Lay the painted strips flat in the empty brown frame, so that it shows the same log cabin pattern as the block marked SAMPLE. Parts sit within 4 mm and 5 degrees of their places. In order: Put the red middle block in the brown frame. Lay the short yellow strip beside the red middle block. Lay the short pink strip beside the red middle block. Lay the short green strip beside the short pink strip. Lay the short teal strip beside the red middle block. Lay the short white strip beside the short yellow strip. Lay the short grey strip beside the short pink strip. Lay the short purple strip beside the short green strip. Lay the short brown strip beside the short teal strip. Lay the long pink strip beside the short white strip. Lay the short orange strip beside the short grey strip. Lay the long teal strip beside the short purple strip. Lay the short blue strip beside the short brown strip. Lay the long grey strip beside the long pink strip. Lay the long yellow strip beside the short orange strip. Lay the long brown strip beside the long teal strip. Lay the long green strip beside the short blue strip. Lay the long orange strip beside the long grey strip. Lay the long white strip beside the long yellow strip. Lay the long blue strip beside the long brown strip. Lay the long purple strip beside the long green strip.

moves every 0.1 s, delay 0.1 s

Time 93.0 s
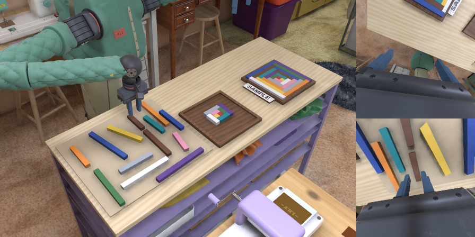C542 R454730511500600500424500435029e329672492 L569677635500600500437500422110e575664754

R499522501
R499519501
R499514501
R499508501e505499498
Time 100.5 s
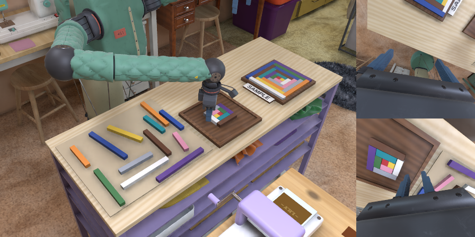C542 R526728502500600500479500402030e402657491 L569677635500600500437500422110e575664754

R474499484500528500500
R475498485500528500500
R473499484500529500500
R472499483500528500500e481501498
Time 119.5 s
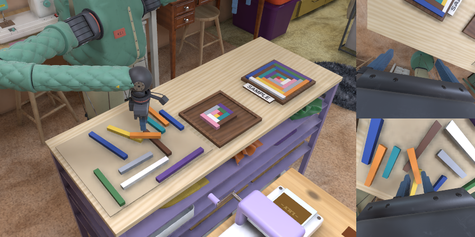C542 R465727488500600500500500400029e338667491 L569677635500600500437500422110e575664754

hold
hold
R500509500
R500520500
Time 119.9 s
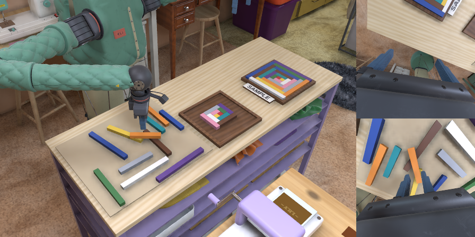C542 R465726489501600500500500400029e338667491 L569677635500600500437500422110e575664754

R500523500
R500519500
R500513501
R500509501
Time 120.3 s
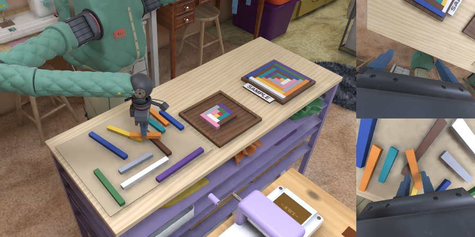C542 R466735488500600500500500400029e339670490 L569677635500600500437500422110e575664754

R499505501
hold
hold
R500499501499500500488
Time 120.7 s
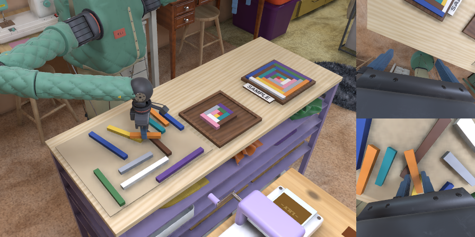C542 R466739488500600500500500400029e339671490 L569677635500600500437500422110e575664754

hold
R500498501500500500500
hold
R499497501
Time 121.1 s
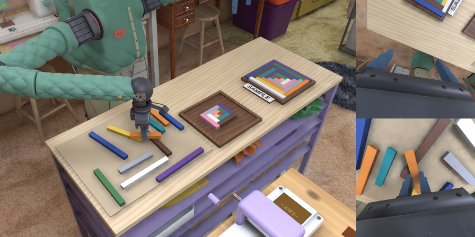C542 R466739488500600500500500400019e339671489 L569677635500600500437500422110e575664754

R499490501e506492500
R500481501e506491500
R500477501e506493500
R499480501e506494500
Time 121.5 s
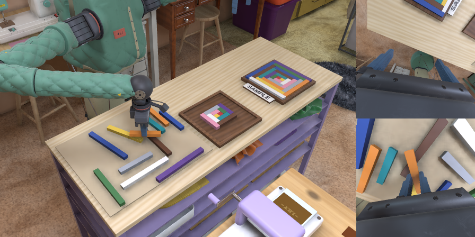C542 R466735488501600500500500400019e339669490 L569677635500600500437500422110e575664754

R500486501
hold
hold
hold
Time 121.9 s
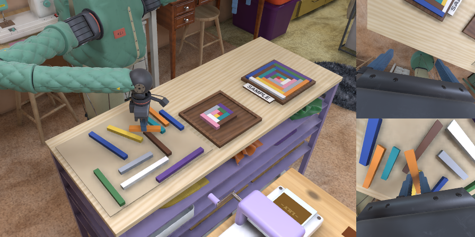C542 R466730488501600500500500400019e339668490 L569677635500600500437500422110e575664754

R507498507500499500500
R517498514500497500500
R532497523500492500500
R543496531500487500500e551481494
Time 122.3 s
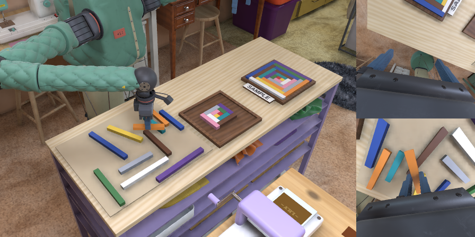C542 R471730492500600500504500400019e343666490 L569677635500600500437500422110e575664754

R551497536500483500500e560479495
R552497538499481500500e563484496
R552498538500479500500e564488498
R552498538500478499500e565491501
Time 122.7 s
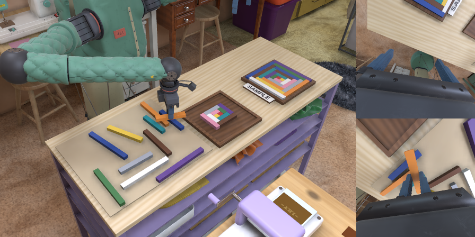C542 R493729508500600500530500405019e365659488 L569677635500600500437500422110e575664754

R551498536500480499500e563493504
R550498536500481499500e562495506
R545498533500484500500e559496508
R538499527500488500500e549499508
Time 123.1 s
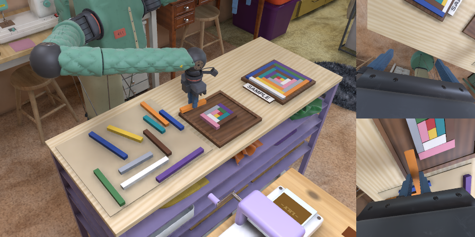C542 R515729524500600500557500418019e391654490 L569677635500600500437500422110e575664754

R529504521500493499500e540505506
R522509516500496499500e533507505
R513515510500498499500e524509503
R507519506e518511501
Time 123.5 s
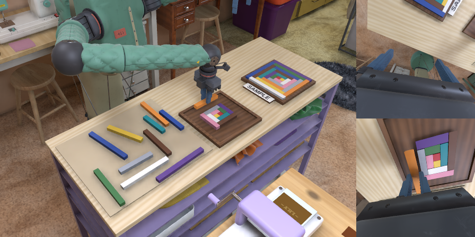C542 R527732532500600500565500424019e407654494 L569677635500600500437500422110e575664754

R503516501
R502511498
R500508497
R500505498
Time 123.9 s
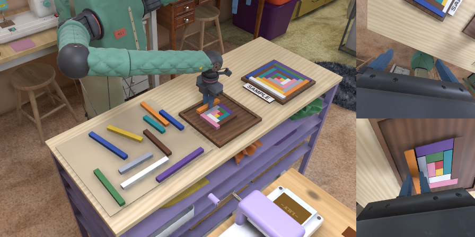C542 R529739533500600500565500424019e411657494 L569677635500600500437500422110e575664754

hold
R499500499500500500510
hold
hold
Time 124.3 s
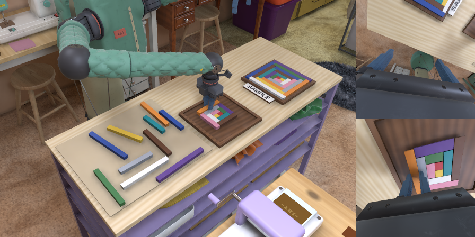C542 R529741532500600500565500424029e411658493 L569677635500600500437500422110e575664754

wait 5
R499499499
hold
hold
hold
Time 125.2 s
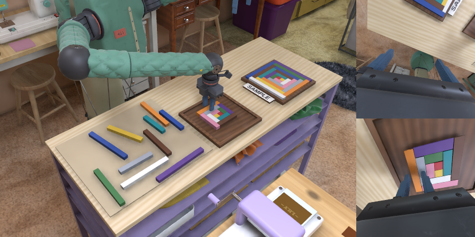C542 R529741532500600500565500424029e411658493 L569677635500600500437500422110e575664754

R497489499500502500500
R495479498500505500500
R486471495500513499500e488488501
R475470491500522499500e477485500
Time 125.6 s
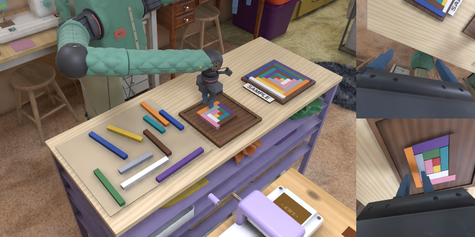C542 R528735531500600500560500420029e410656493 L569677635500600500437500422110e575664754

R467478488500526500500e471490497
R464490486501527500500e470496496
R464497486501528500500
R465498486500529500500
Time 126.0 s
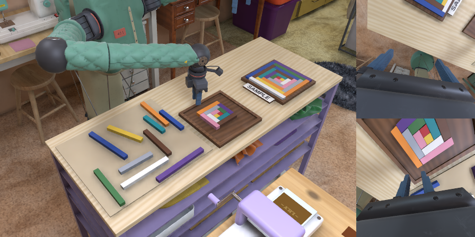C542 R514728526501600500525500403029e396650492 L569677635500600500437500422110e575663754

R466499487500528501500 L499499500
R466498487500528501500e473501498
R466499487500528500500e472501499
R466499487500528500500e470503499
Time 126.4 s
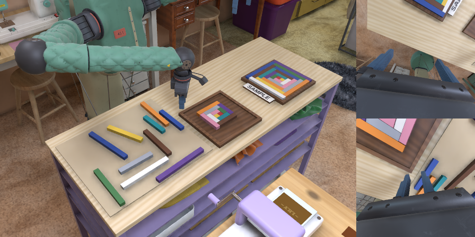C542 R500728520500600500482500402029e380651491 L569677635500600500437500422110e575664754

R463500486501529500500e467507499
R461499485500528500500e465508500
R459500484500526500500e463509501
R460501484500523500500
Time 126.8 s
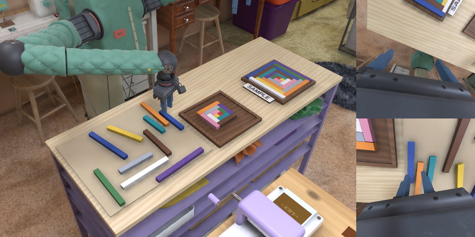C542 R484728513501600499443500418029e363652490 L569677635500600500437500422110e575664754

R469504489500514501500
R481506493500505501500e487516497
R491504497e497512497
hold
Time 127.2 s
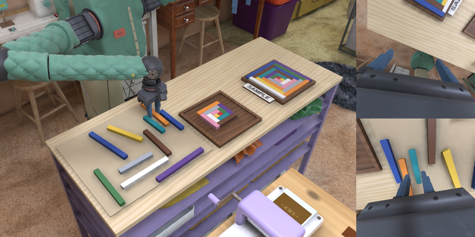C542 R473730508500600500430500429029e349658490 L569677635500600500437500422110e575664754

R500498501500500500500
hold
hold
hold
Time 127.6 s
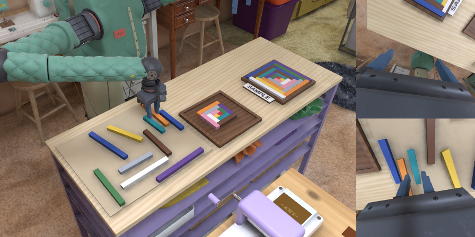C542 R473731508500600500429500429029e348660490 L569677635500600500437500422110e575664754

R500498501
R500498502
hold
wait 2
R499510501
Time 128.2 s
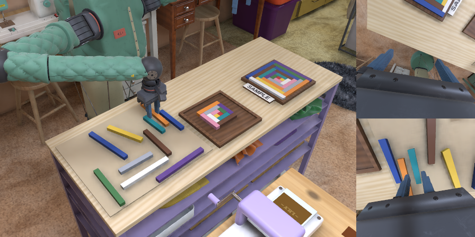C542 R473730508500600500429500429029e348659490 L569677635500600500437500422110e575664754

R499521501
R500523500
R500519500
R499513501
